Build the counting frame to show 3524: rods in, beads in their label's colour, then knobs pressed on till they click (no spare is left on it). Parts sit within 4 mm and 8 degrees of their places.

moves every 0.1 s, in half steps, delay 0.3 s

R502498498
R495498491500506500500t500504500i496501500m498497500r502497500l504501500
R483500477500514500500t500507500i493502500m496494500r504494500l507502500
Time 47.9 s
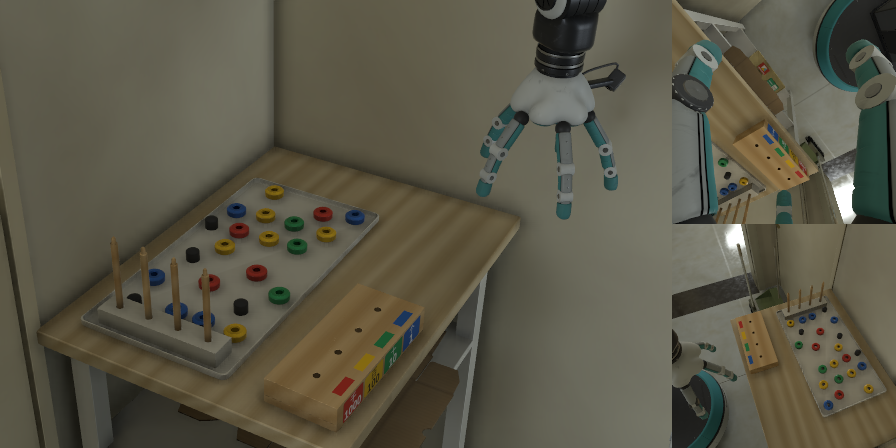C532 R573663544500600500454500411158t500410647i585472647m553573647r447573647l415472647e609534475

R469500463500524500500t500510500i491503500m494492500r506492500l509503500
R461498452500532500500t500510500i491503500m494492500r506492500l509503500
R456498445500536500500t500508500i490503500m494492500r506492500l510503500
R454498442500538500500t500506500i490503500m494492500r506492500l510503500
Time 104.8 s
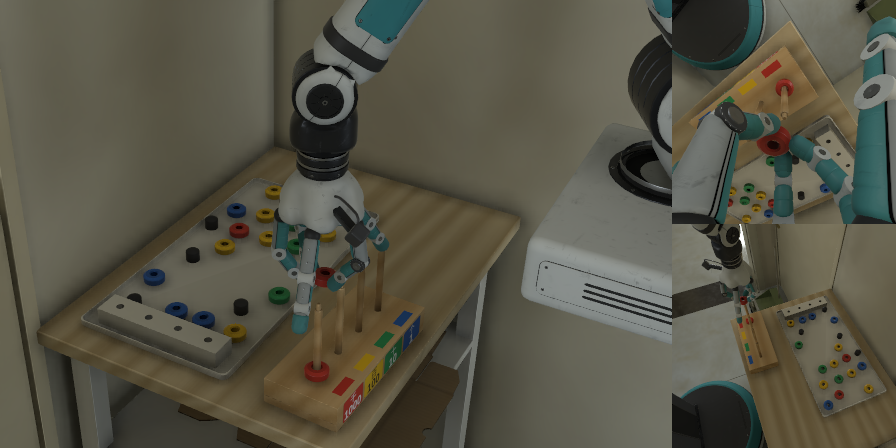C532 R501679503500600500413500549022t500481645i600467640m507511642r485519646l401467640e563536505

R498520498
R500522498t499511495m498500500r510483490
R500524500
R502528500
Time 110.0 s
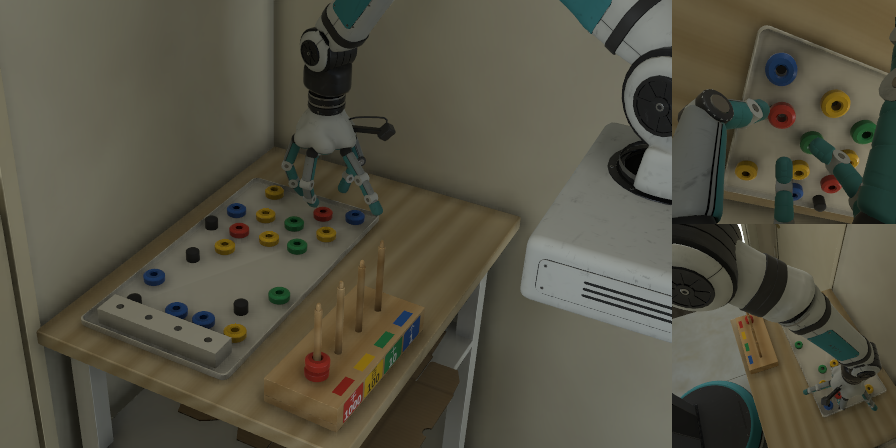C532 R501714615500600500412499452053t500465647i612463629m520528647r480528647l395466636e548576565

hold
hold
R500498498
R498498498
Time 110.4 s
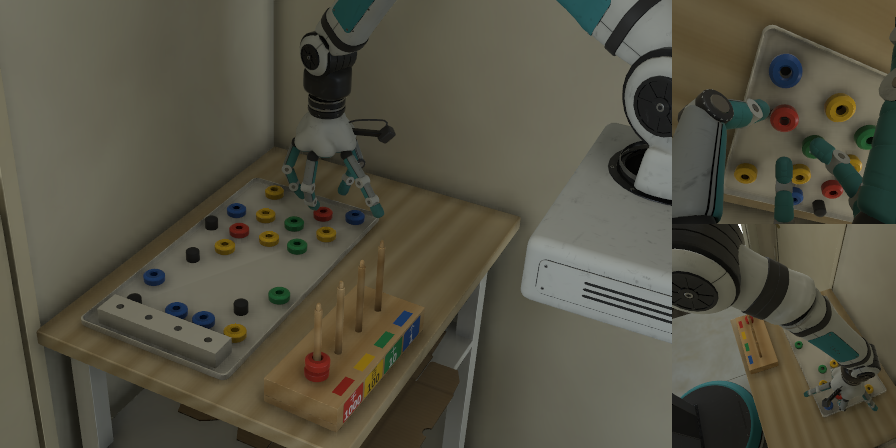C532 R501715615500600500413500451053t500465647i612463629m520528647r480528647l395466636e548576565

hold
hold
R502524498500494500500t500501500m500499500r501499500l493498493
R502548500500488500500t500504500m498497500r503496500
R502546498t500507500m496494500r505493500
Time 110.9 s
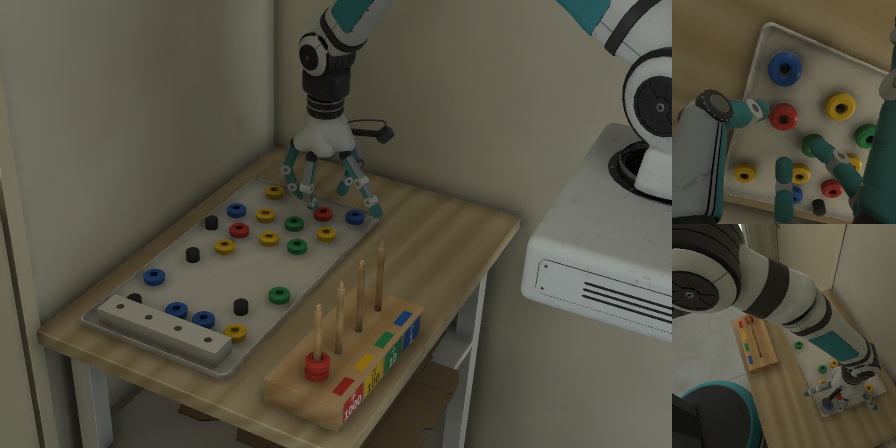C532 R501715615500600500413500451053t500465647i612463629m520528647r480528647l395466636e548576565

R502526500t500510500m494492500r506491500
R500510500500498502500t500510500m494492500r504495499
R502502498t500505500m497496500r504495499
R503500496500500500500t500501499r501498499
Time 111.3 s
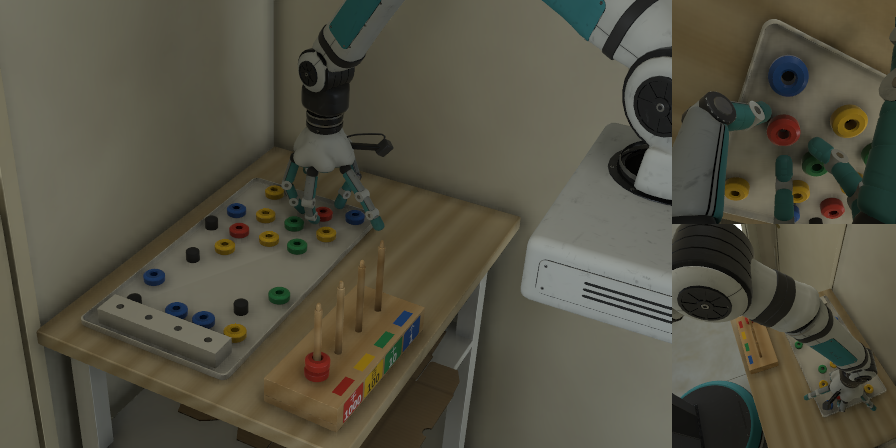C532 R501722615500600500415500447046t500469647i613463629m518525647r482525647l392465634e546582567

R502500498t500506497i498501502m497495497r504494497l497499497
Rt500512494i495502504m494491495r507490495l500500499
R502496498t500516492i494502505m492489493r509488493l503501502
R502478490500506500500t500514493i494502505r508489494l504501503
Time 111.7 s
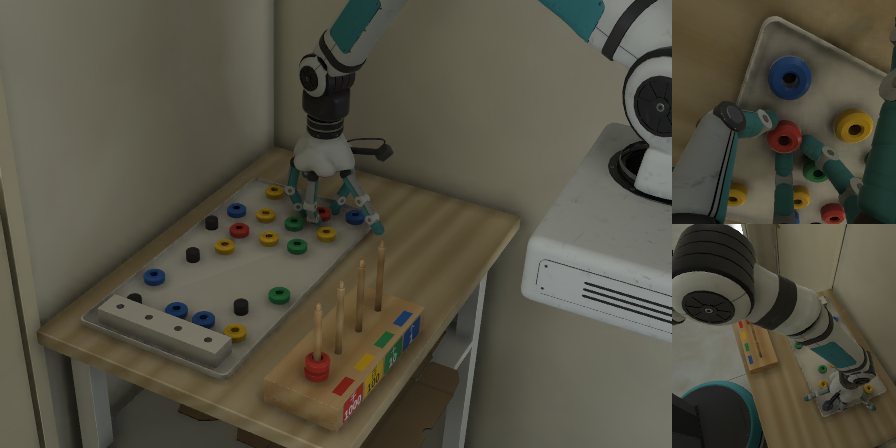C532 R501724615500600500416500446030t500477646i612463629m514519647r486518646l392465634e546583567

R501456480500510500500i494502505l503501502
R501442456500516500500i494502504m492490494l501500501
R502440432500522500500i494502504
R501442417500526500500i493502504l499499499
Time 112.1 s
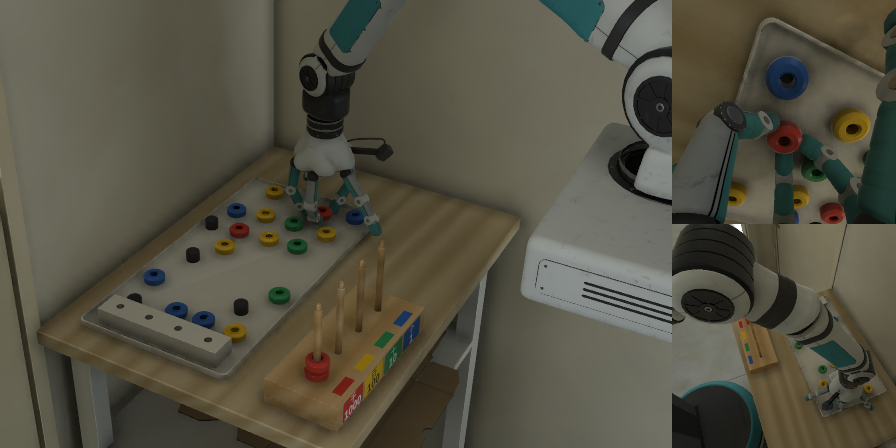C532 R501721614500600500414500449026t500479645i606466635m513517645r488517646l399467639e547579565

R502444411500526500500i493502504
R502448407498526500500
R502452407498526500500i495501503
R500456405498526500500
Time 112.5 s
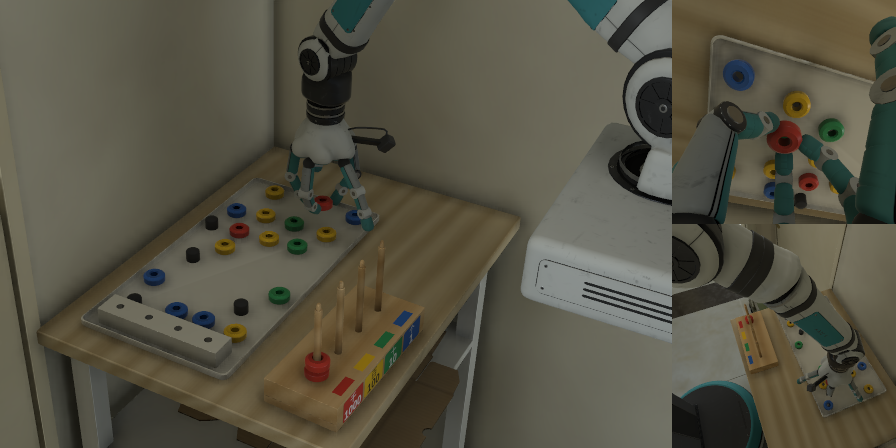C532 R501709599499600501407500464026t500479645i598468640m513517646r488517646l401468641e548564555

R500458405498526500500i496501502
R503460403498526500500i496502502
R503460403500526500500
R503462403500526500500
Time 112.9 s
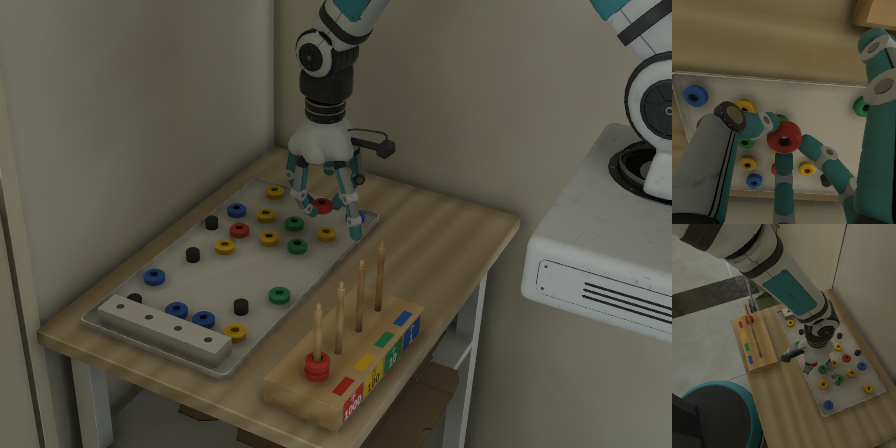C532 R501699578499600500402500483026t500479645i593470643m513517646r488517646l403468642e551552542

R503464403498526500500
R503466403498526500500
R501468401498528500500
R503470401498528500500
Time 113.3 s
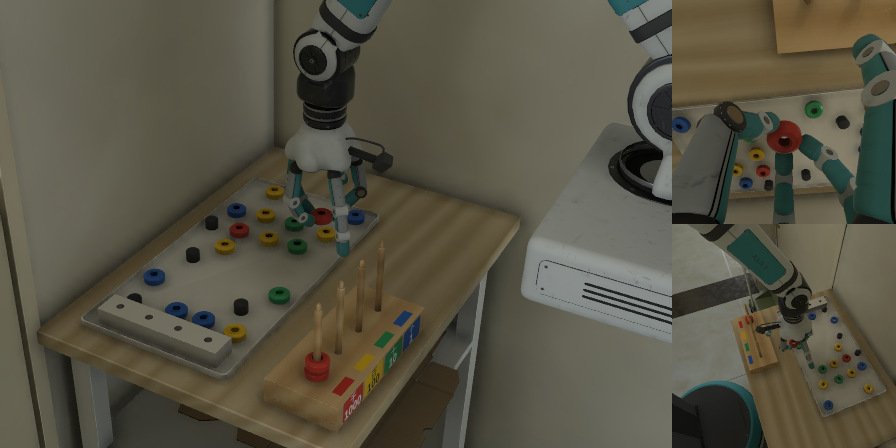C532 R501691557500600501400500502026t500479645i590471644m513517645r488517646l403468642e555544529

R503470401498526500500
R503472401498526500500
R503476401498526500500
R503482401498526502500
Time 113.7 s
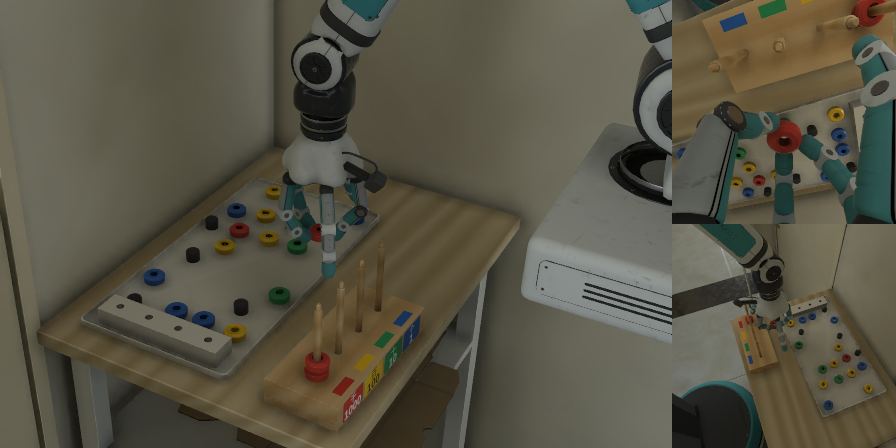C532 R501684535500600501403500523026t500479645i590471645m513517645r488517646l403468642e560538518

R500484405498524502500
R502490421498520500500
R503494442498516500500
R503496470
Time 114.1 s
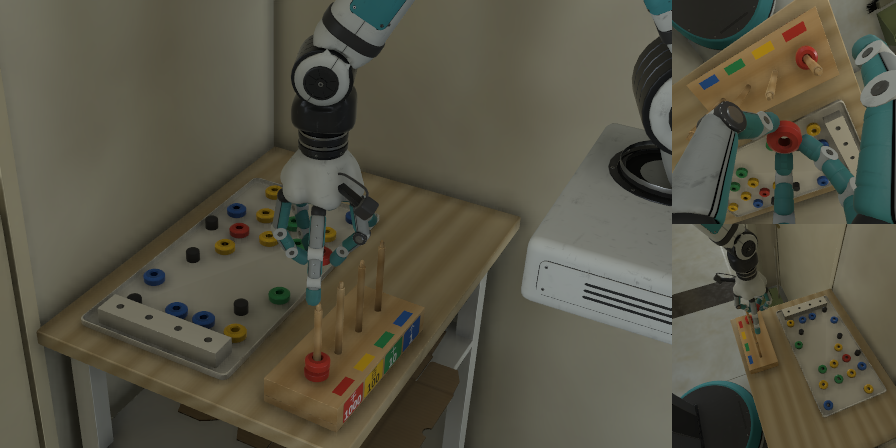C532 R501680516500600501408499539026t500479645i590471645m513517645r488517646l403468642e563536510

hold
Rm492491495r509489493
hold
hold
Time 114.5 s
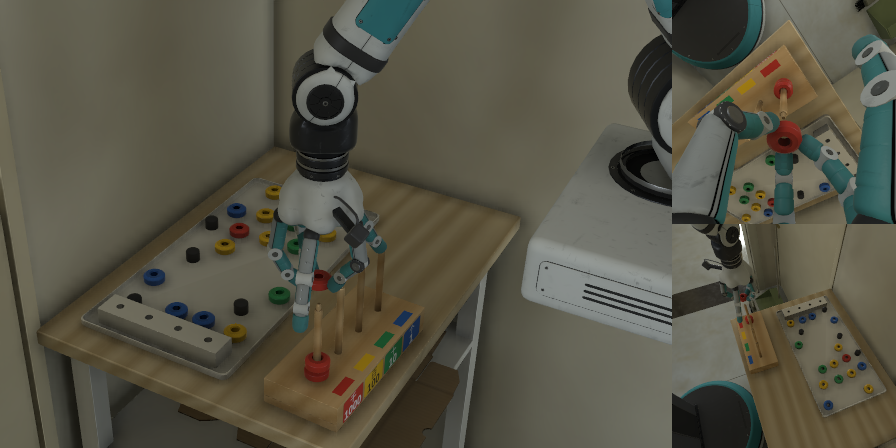C532 R501678503500600500413500549026t500479645i590471645m513517645r488517646l403468642e564535505

hold
hold
hold
R504498503
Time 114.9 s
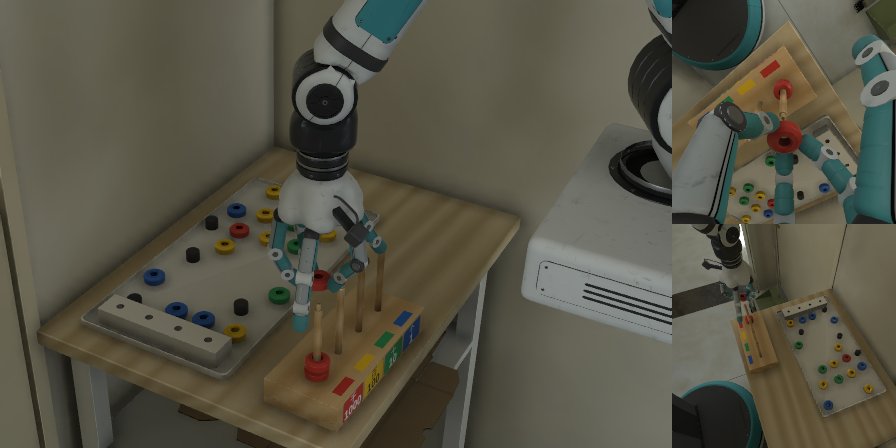C532 R501678503500600500413500549026t500479645i590471645m513517646r488517646l403468642e564536505

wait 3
R504516501
R504532501
R504538501
R502540500
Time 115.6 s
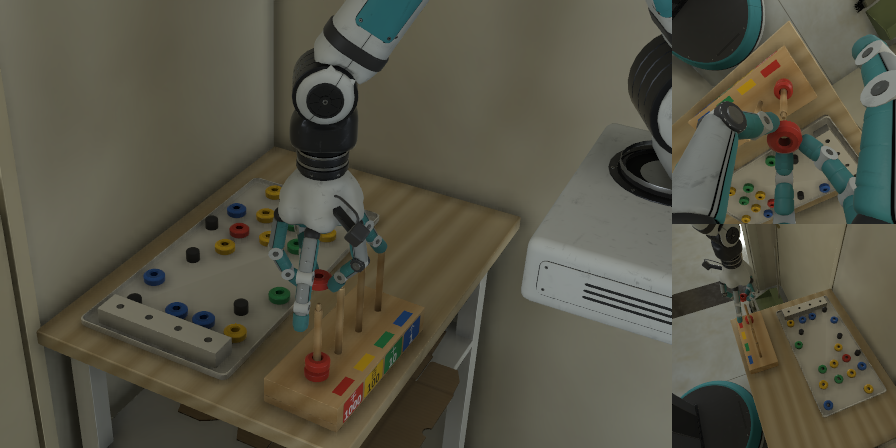C532 R501679503500600500413500549026t500479645i590471645m513517646r488517646l403468642e563536506

R502546500
R502552500
R504564501
R502570500
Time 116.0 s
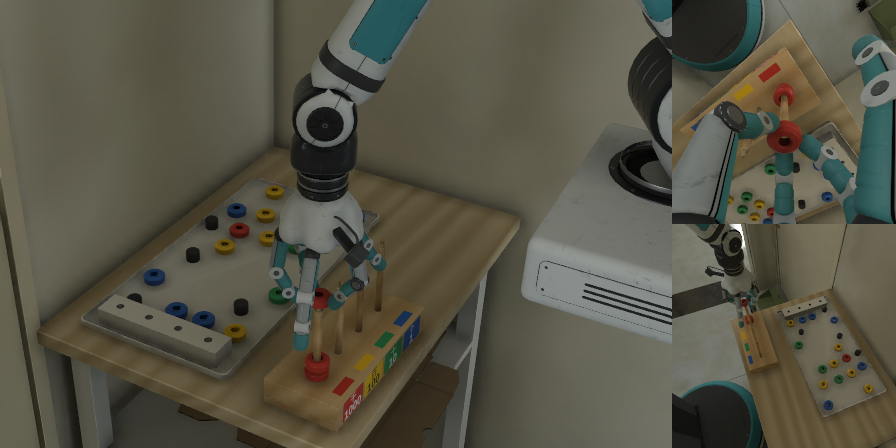C532 R501687503500600500413500549026t500479645i590471645m513517646r488517646l403468642e557539505

R502560500
R504542501
R504520501
hold
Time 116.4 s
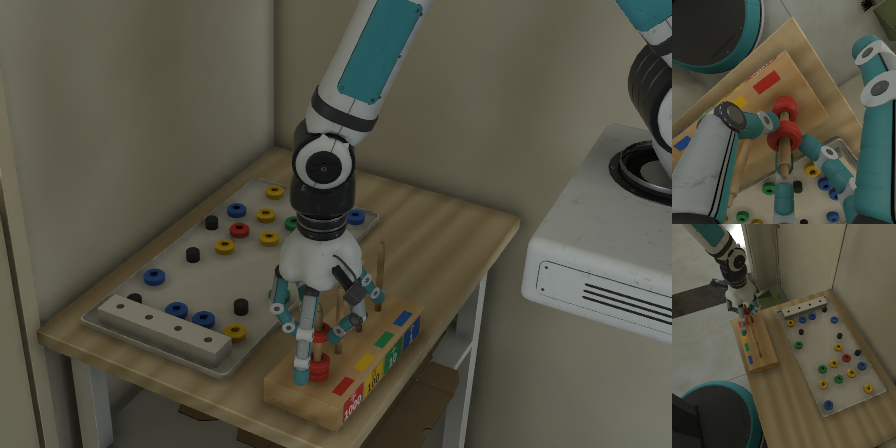C532 R501702503500600500413500549026t500479645i590471645m513517646r488517646l403468642e544548505

hold
hold
R502500502t500510495m494493496r506491495l498500499
Rt500503499m498497499r502497499l499500500
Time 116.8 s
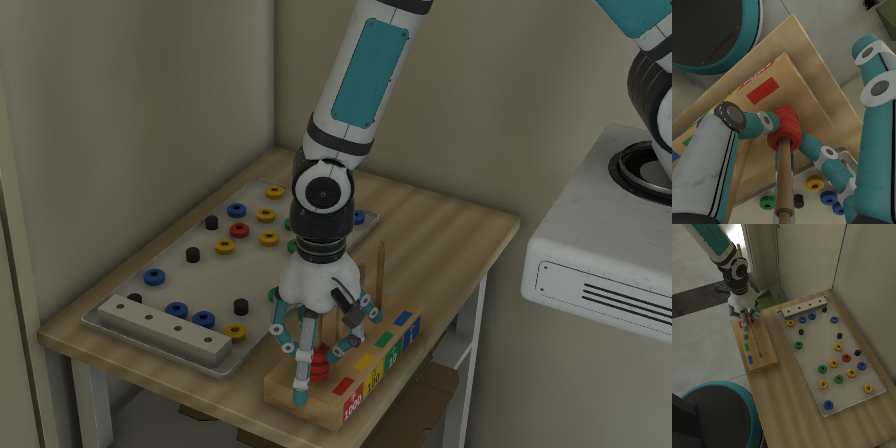C532 R501706503500600500413500549026t500479645i589471645m513517646r488517646l403468642e542550505

Rt500499500m500501500r500501500
R502494500
R502474500t500500499m500501499r500501499l501500500
R504450503t500499499m500501499r500501499l501500501
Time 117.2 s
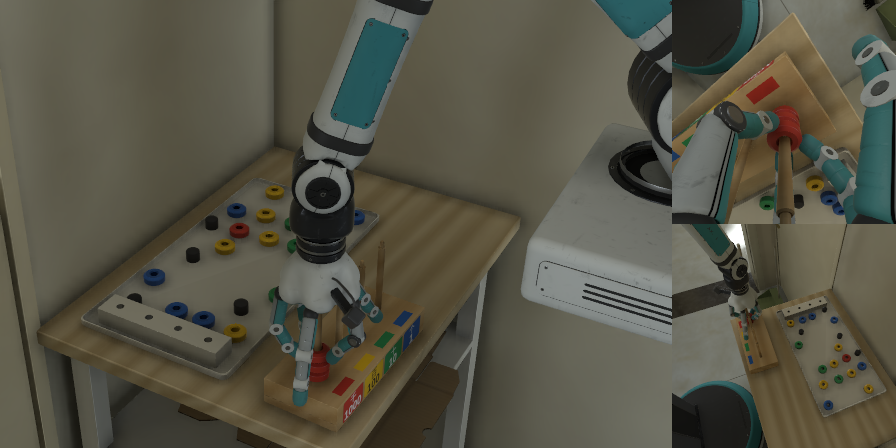C532 R501707503500600500413500549028t500478646i589471645m514518646r487518646l403468642e542550505

R504424515t500497500i502499499m502503500r498503500l499499499
R504412529t500492500i509497496m505506500r495506500l495498497
R502416553t500490501i513496493m506508501r494508501l490497492
R505430576t500492501i513496492r495507501l490497493
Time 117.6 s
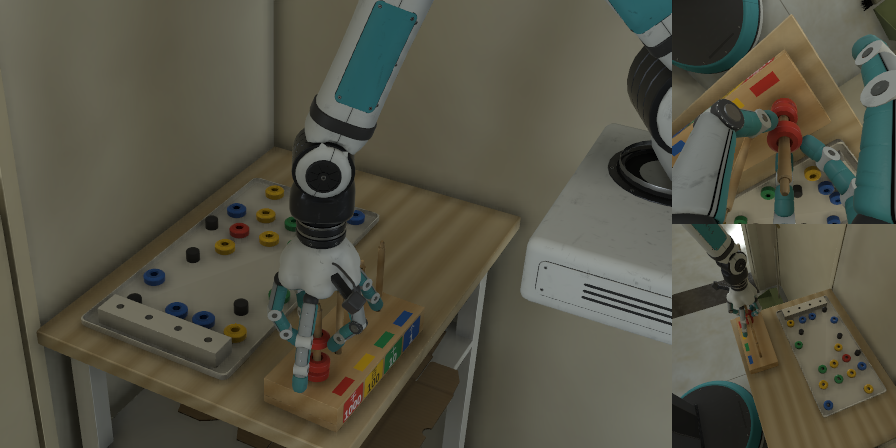C532 R501699504500600500413500549031t500477645i590471645m514519646r487519646l403468642e546547505

R504450594t500495501i512496491l491498493
R503470602i511496492m501502500r498502500l493498494
R502486606l495499496
R504494606i505498496
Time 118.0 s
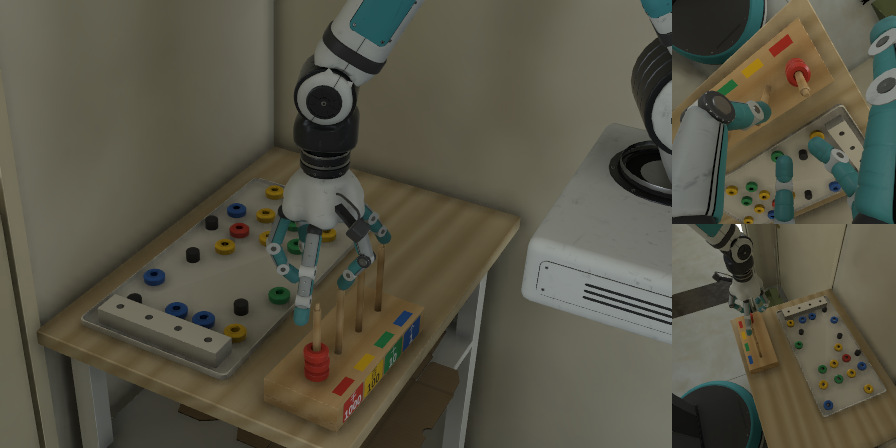C532 R501682519499600499413500549051t500466647i604466636m520527647r481527647l392465634e561537512

R504504606l497499497
R504512606
R504520606502498500500
R504524606
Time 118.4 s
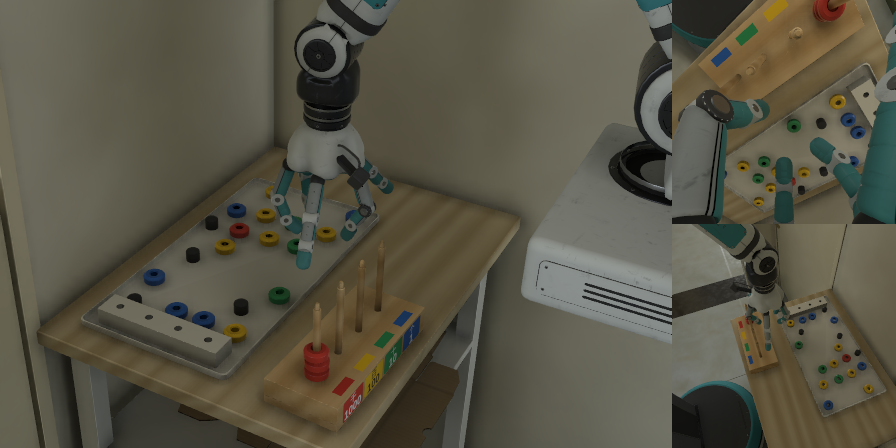C532 R502680542500600499413500549053t500465647i613463629m520528647r480528647l388464630e562538521

R502530604
R503534600
R503542598
R504548596
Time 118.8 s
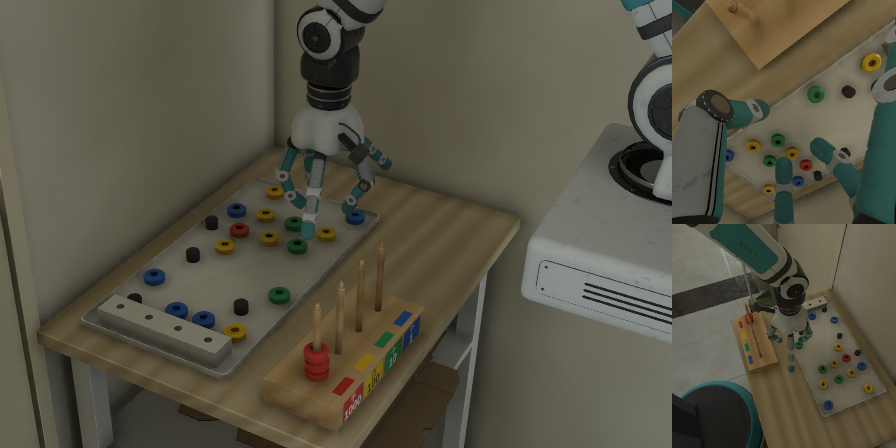C532 R502686565500600499413500548053t500465647i613463629m520528647r479528647l387463629e557544533

R504554590
R503560583
R503568573
R501572559
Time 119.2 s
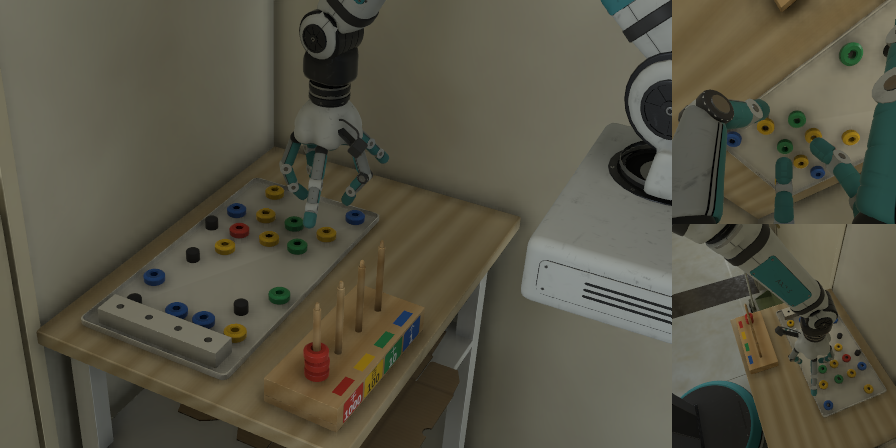C532 R502696586500600499413500548053t500465647i613463629m520528647r479528647l387463629e552554547

R502562537
R502548516502498500500
R501524504
R502508500
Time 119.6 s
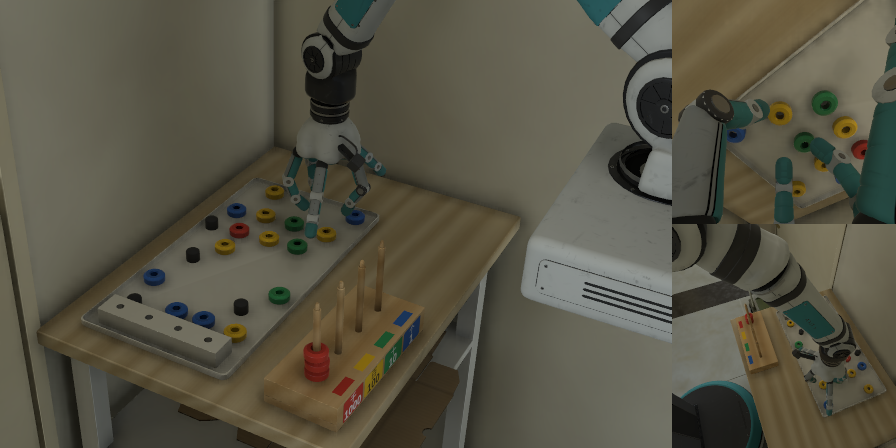C532 R502711599500600499413500548053t500465647i613463629m520528647r479528647l387463629e548567557

hold
R502498498
hold
hold
hold
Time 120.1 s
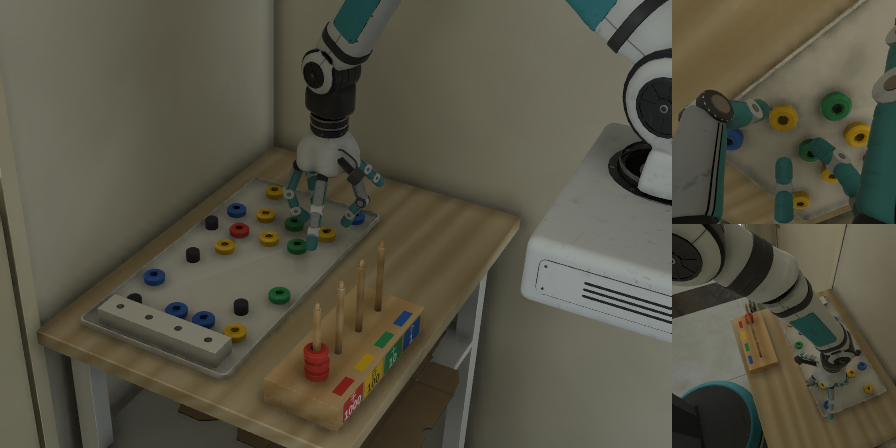C532 R503715599500600500412500548053t500465647i613463629m520528647r479528647l387463629e547570559

R500496498
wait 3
R502524500t500504500m498497500r502497500
R504548501t500507500m496495500r504495500
R504546501t500510500m494492500r506492500
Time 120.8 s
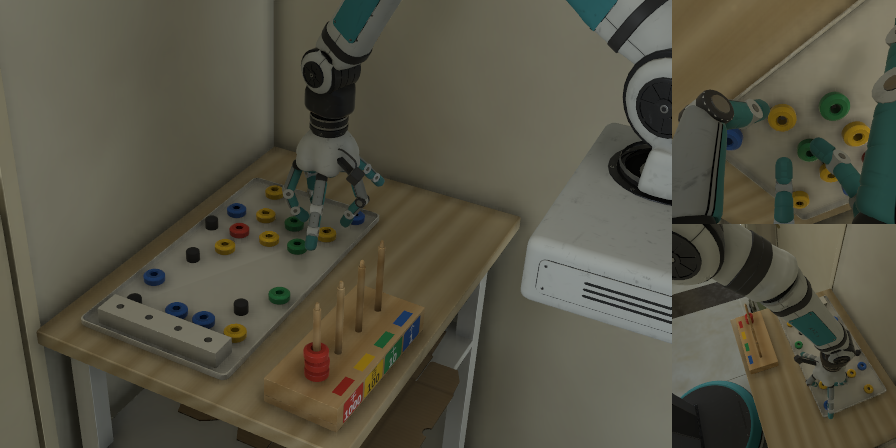C532 R502715599500600500412500548053t500465647i613463629m520528647r479528647l387463629e547569558

R502526500t500508500m494491500r507491500
R502510498t500506500m497496500r503496500
Rt500504500m497496500r503496500
Rt500505498i499500501m498497498r502497498l502500501
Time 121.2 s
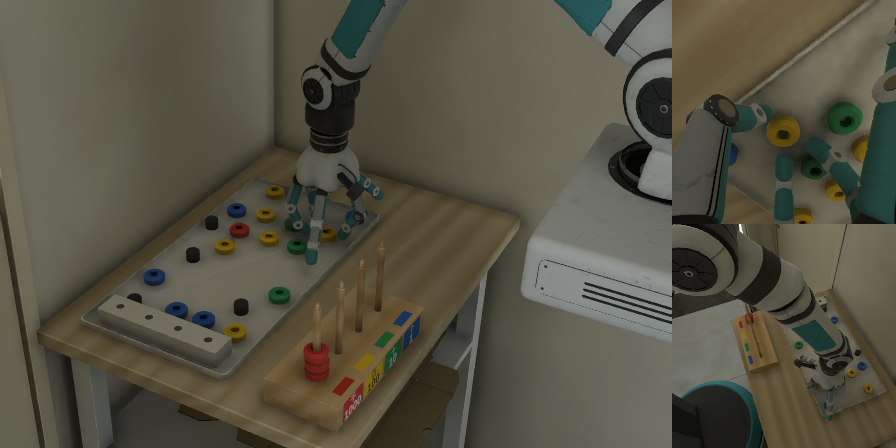C532 R503722599500600500412500548042t500472647i613463629m517523647r483524647l387463629e545575560

R500500500t500510494i497501503m494493495r506492495l505502505
Rt500515491i494502506m492489493r508488492l506502505
R500496498i493502506l506502505
R503478492i493502506r508488493l506502505
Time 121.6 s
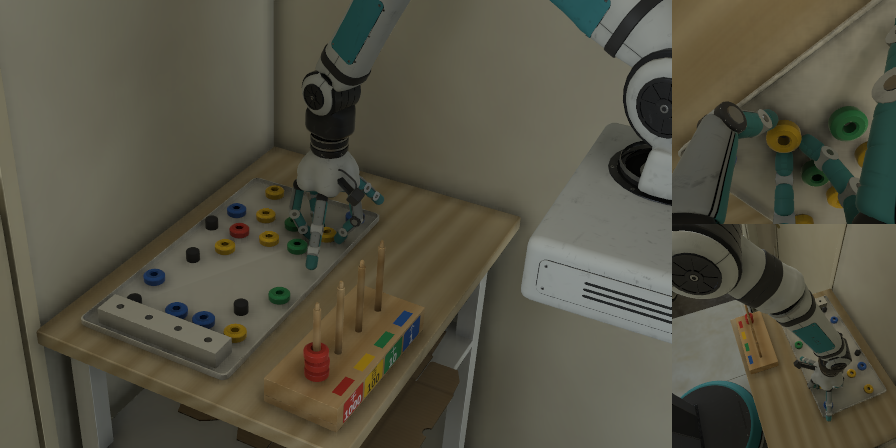C532 R503724599500600500412500548029t500478647i612463629m513518646r487519647l388463630e544576561

R503458482t500514493i494502505l506502505
R504444458i494502504l506502504
R506438436l506502504
R506440422500502500500i497501502m492491495l506502504
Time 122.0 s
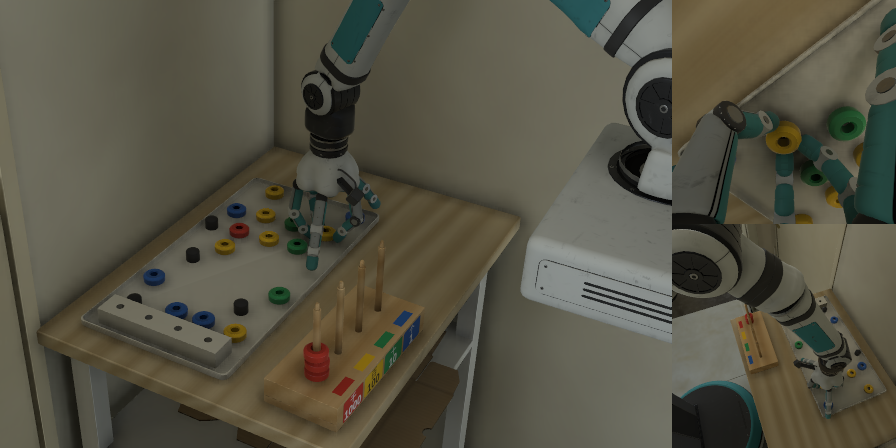C532 R503721598500600500412500548027t500479646i605466636m513517645r487518646l395466636e545572559

R507444416i495502503r507488494l507502504
R507446412
R507448412
R507452412i496501502m493491494r508488493l504501502
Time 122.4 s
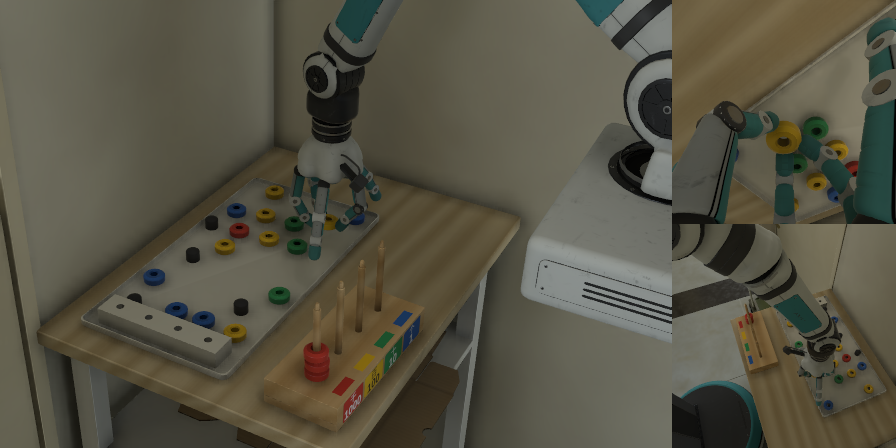C532 R503710586499600501412499548027t500479646i600467640m513517645r487518646l401468640e547562551

R508452410
R508454410
R508456410i497501501l502501501
R508456408
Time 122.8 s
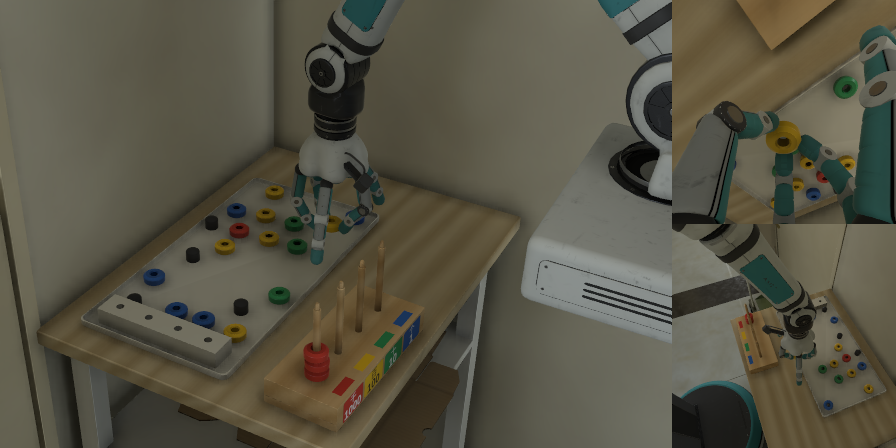C532 R504699567499600501413499549027t500479646i595469643m512517646r487518646l407470643e551550538

R510456408498502500500i497501501
R510460408
R508462408
R508464410
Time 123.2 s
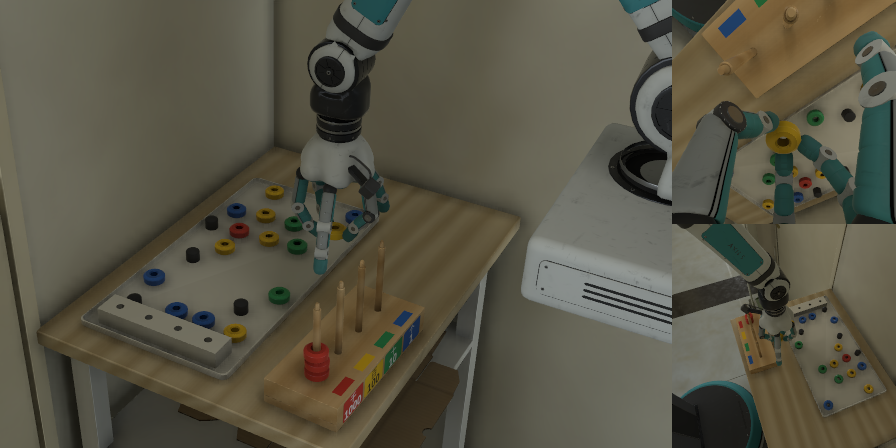C532 R506688545500600501413499549027t500479646i590470644m512517646r487518646l410471645e559539522

R507468414
R507478428
R506490446
R504496472
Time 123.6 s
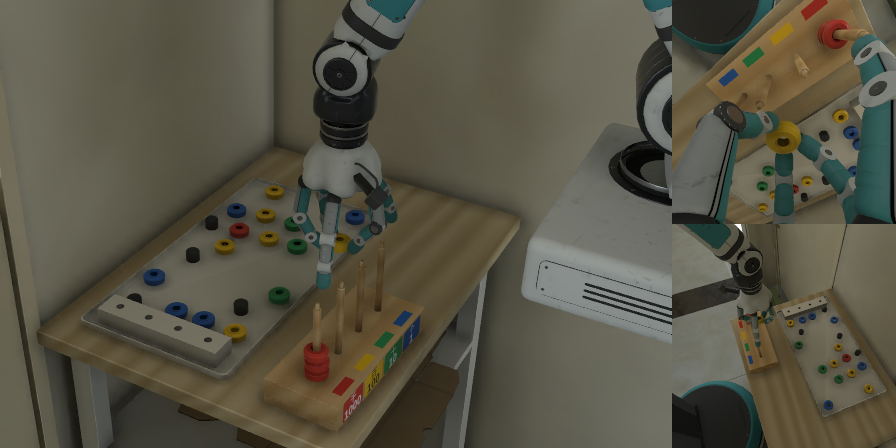C532 R507680525500600501413499550027t500479646i589471645m512517646r487518646l410471645e567534512

Rt500509495m496495497r505491495l501500500
hold
hold
hold
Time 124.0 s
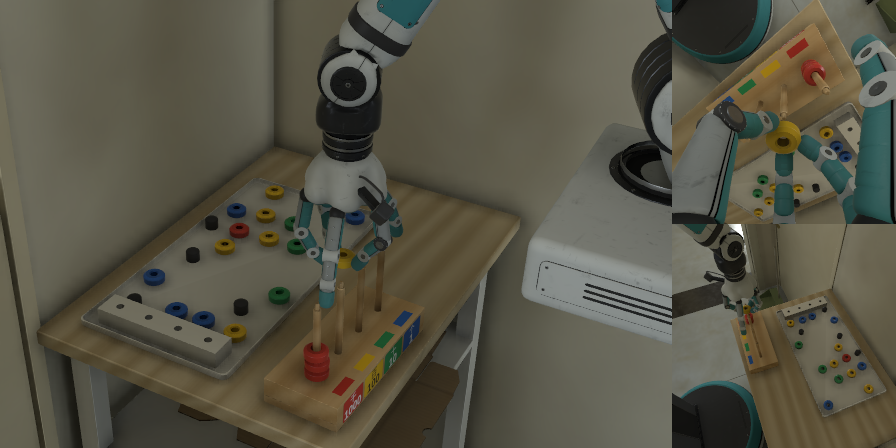C532 R508678515500600500413500549027t500479646i589471645m512517646r487518646l410471645e568534510

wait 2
R502498502
Rt500511495m495494497r506490495
R504500503
Rt500512494m495494496r506490494
Rr507490494
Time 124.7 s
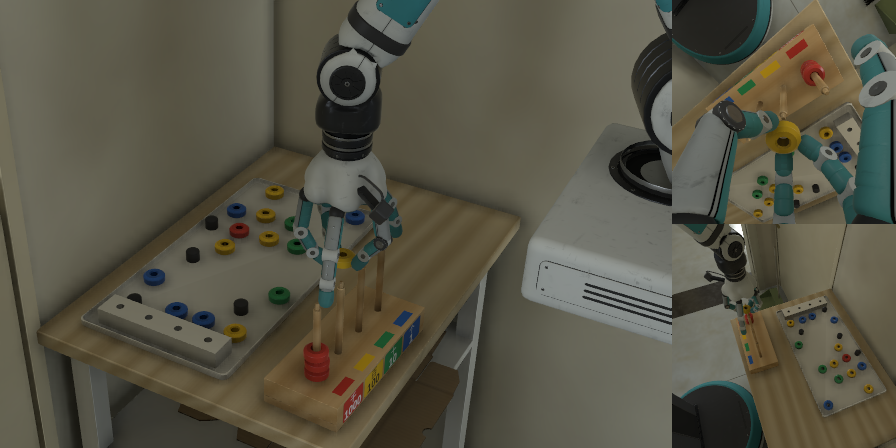C532 R508678515500600500413500549027t500478646i589471645m512517646r487518646l411471645e568534510

R502508500m494493496r507489494
R502524500t500513494
R502538500m494493496
R502542500r507488493
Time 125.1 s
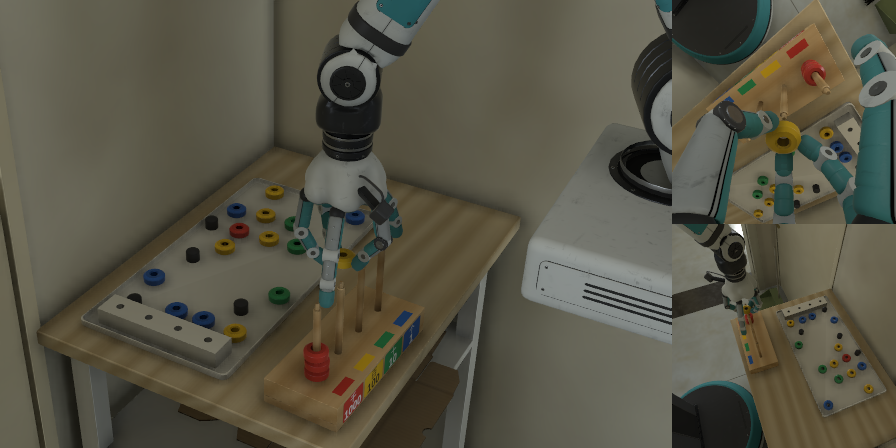C532 R508679515500600500413500549027t500478646i589471645m512517646r487518646l411471645e567534510

R502548500t499513493m494492495
R502558500r508488493
R502570500t499514493m493492495
R504582503t499514492
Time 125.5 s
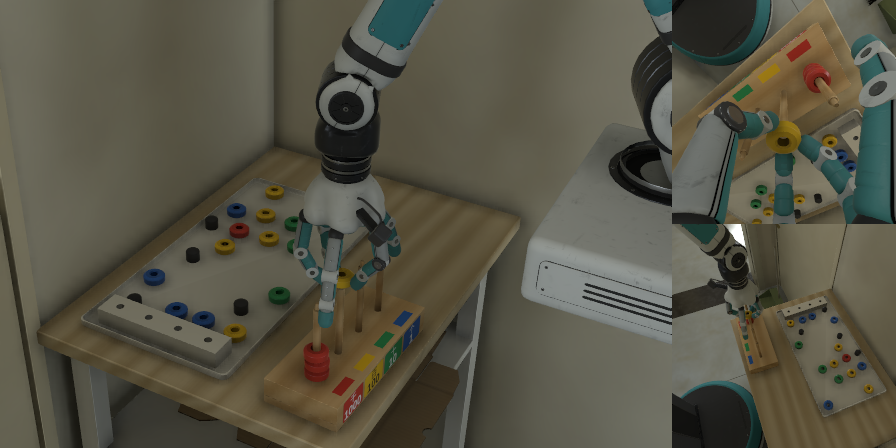C532 R508689515500600500413500549027t500479646i589471645m512517646r487518646l411471645e559538511

R504578503
R502558502
R502534500
hold
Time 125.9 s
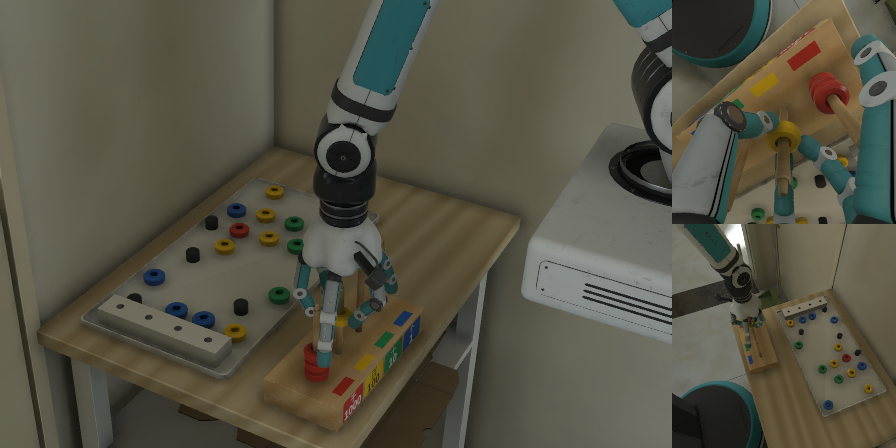C532 R508706515500600500413500550027t500479646i589471645m512517646r487518646l411471645e545548512

R504500501
hold
hold
R502500500t500507497m497496498r504493497
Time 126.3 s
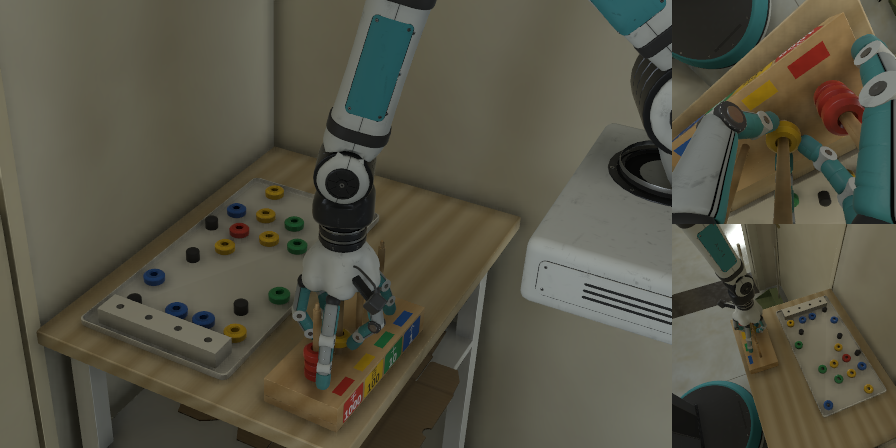C532 R508710515500600500413500549027t500479646i589471645m512517646r487518646l411471645e541551512

Rt500501500m500499500r500499500
R502500500t500499500m500501500r500501500
R502494500m500501500r500501500
R502472500t500500499m500501499r500501499
R502446502t500499499m501501499r499501499
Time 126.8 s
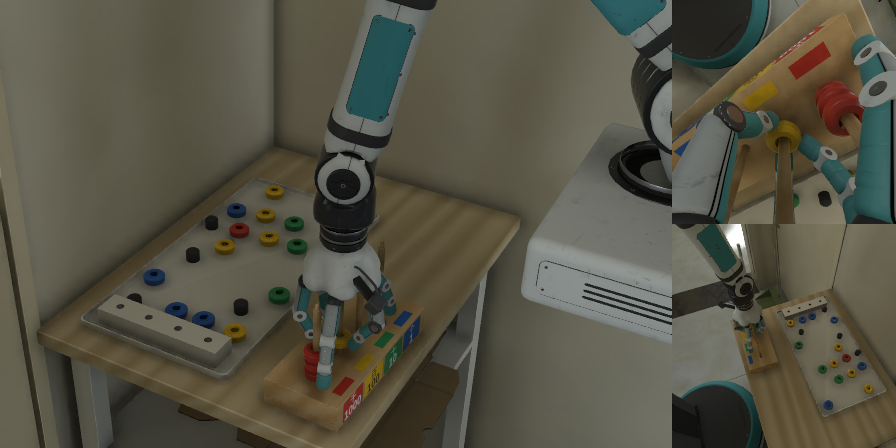C532 R508711515500600500413500549029t500478647i589471645m513518646r486519647l411471645e541552512

R504420503t500495500i502500499m503504500r497504500l498500499
R501404504t500490500i511496494m506507500r495507500l488496494
R494408515t500490501i516495491m506508501r495507501l484495491
R483426532i515495490m505506501l485495490
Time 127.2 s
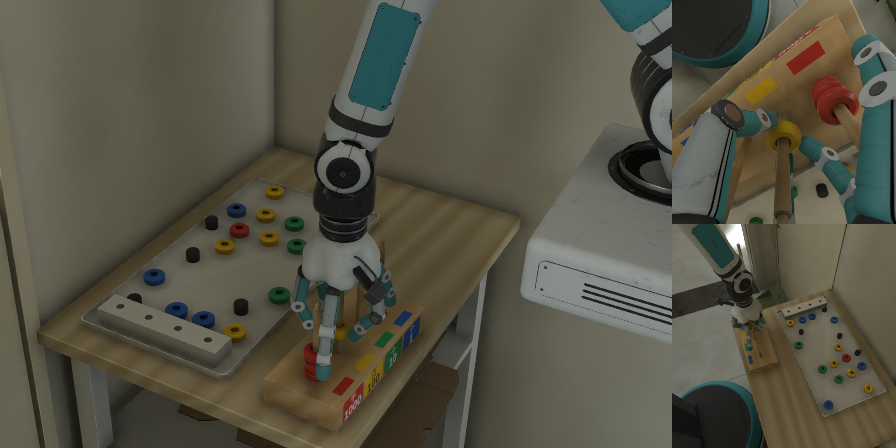C532 R507705515500600500413500549031t500477646i589471645m513519646r486520646l411471645e546547512

R465452559i512496491l489497492
R451478582i508497493r499501500l491497493
R446502591i506498495l494498495
R443516592
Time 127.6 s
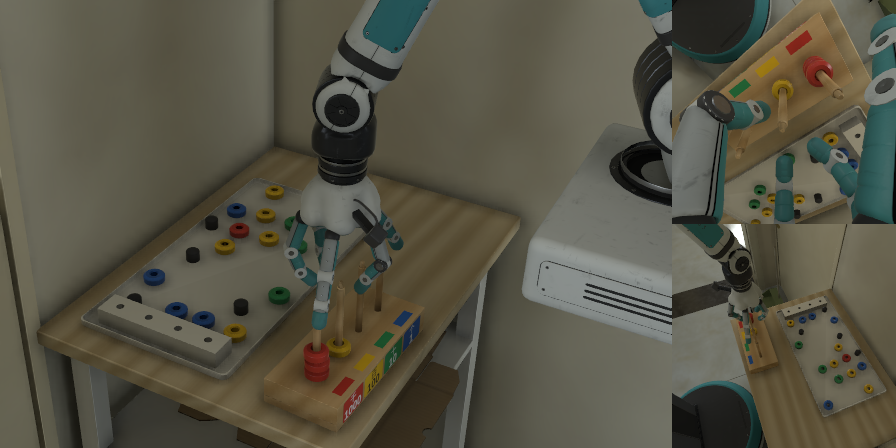C532 R506686519499600500413499549050t500466646i603466637m519526646r481527647l397466637e560538512

R445524593
R448530591
R448536589l499500499
R448540587
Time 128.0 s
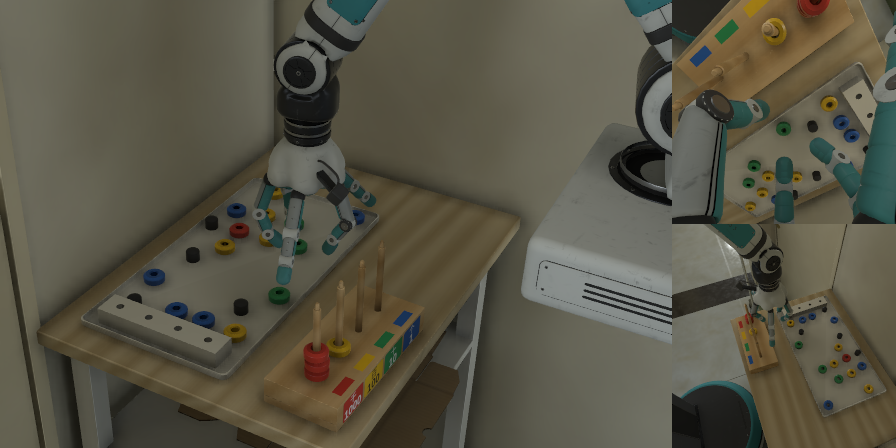C532 R492686540500600499413500549053t500465647i613463629m520528647r480528647l388464630e552544523

R448544585
R450546585
R450546585l498499498
R451548583
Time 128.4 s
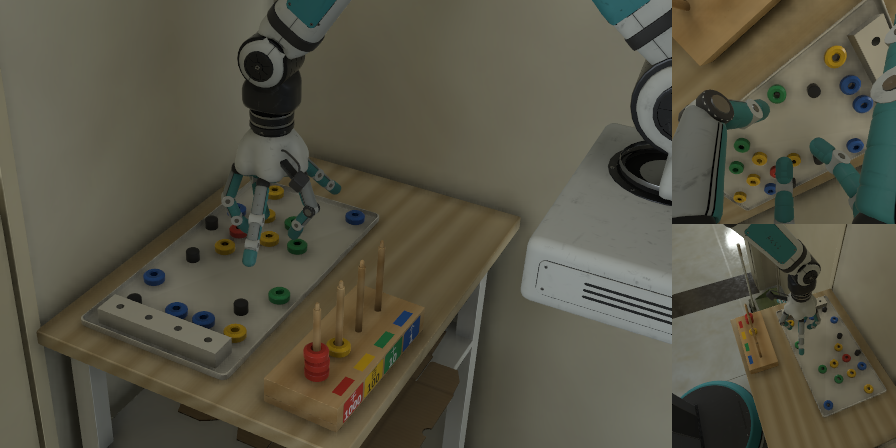C532 R480694559500600499413500549053t500465647i613463629m520528647r480528647l388464630e541557534

R452552578
R457552572
R467544556
R480534537
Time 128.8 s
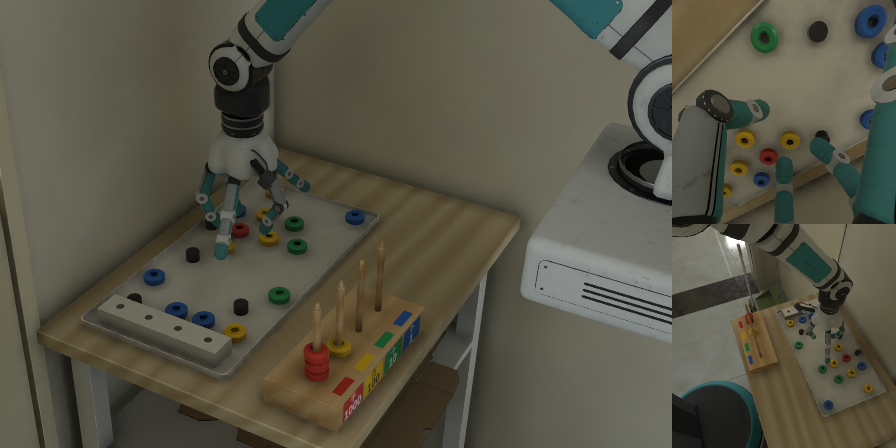C532 R469705577500600499413501549053t500465647i613463629m520528647r480528647l387463629e533574544

R491518519
hold
hold
hold
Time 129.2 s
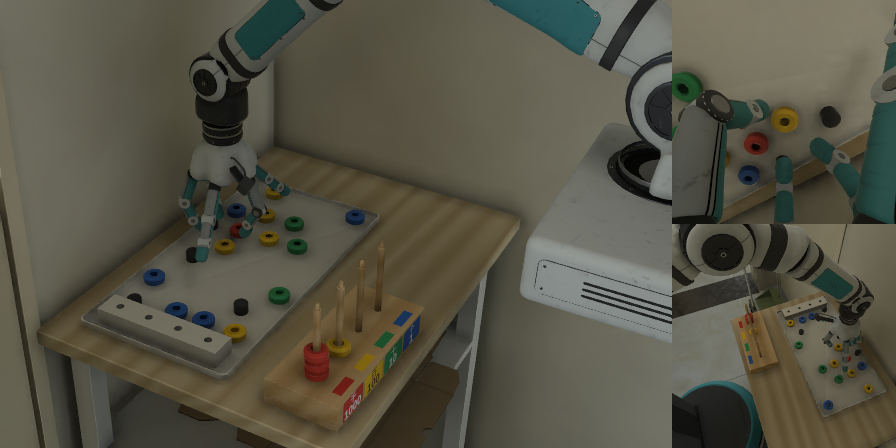C532 R463715588500600500413500549053t500465647i613463629m520528647r480528647l387463629e530586549

hold
hold
R500522500t500504500m498497500r502497500
R500546498t500507500m496494500r504494500
R502546498t500510500m494492500r506492500
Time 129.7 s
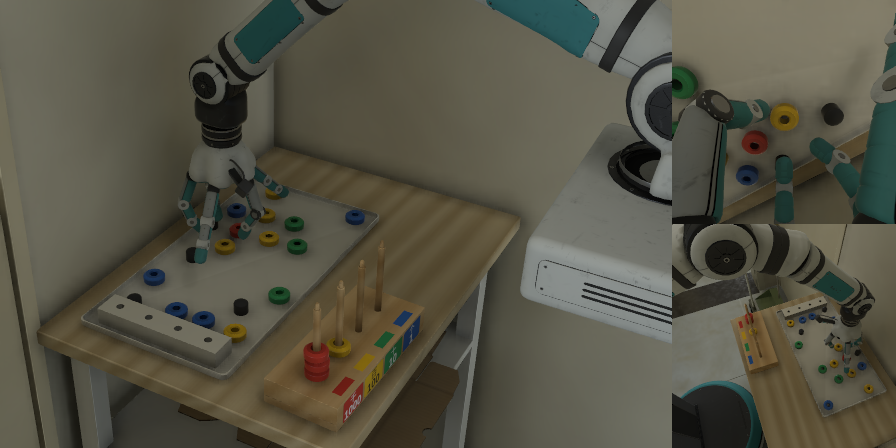C532 R462715588500600500413500549053t500465647i613463629m520528647r480528647l387463629e530586549

R502526500t500508500r505493500
R504510501t500505498m497496498r503496498l501500501
Rt500501500m499499500r501499500
Rt500503500m498497500r502497500
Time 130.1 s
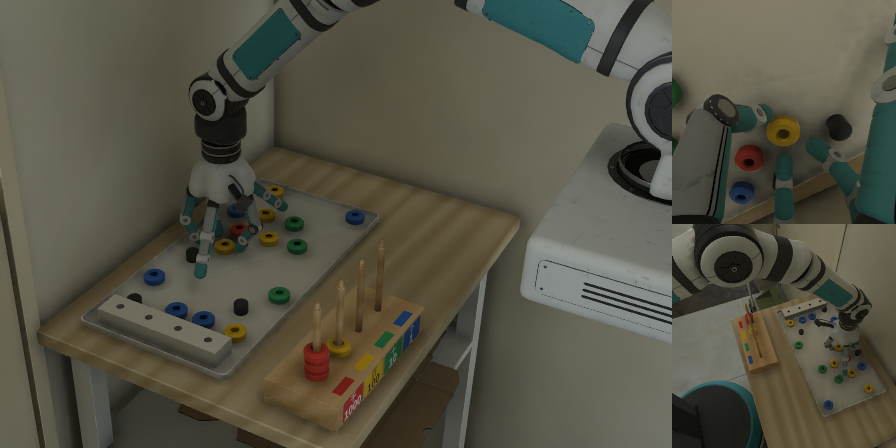C532 R462723588500600500413500549038t500474647i613463629m516522647r484522647l387463629e528592550

Rt500505499m498497499r502497499
Rt500511495i496501503m494492496r506492496l503501503
R502496498t500515492i493502506m492488493r508489493l507502506
R507482491t500514492i494502505l508503507
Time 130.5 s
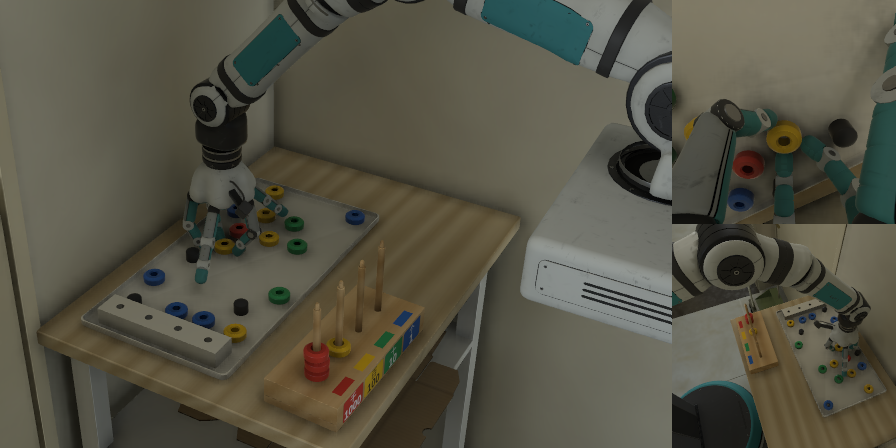C532 R462724588500600500413500549031t500477647i613463629m514519647r486519647l388463629e528593550

R515464480t500512494i494502505m493490494r507491495l507502505
R526450460t500510495i494502505m495492495r505493496l506502505
R539446441i494502505l506502504
R545446430i494502504l506502504
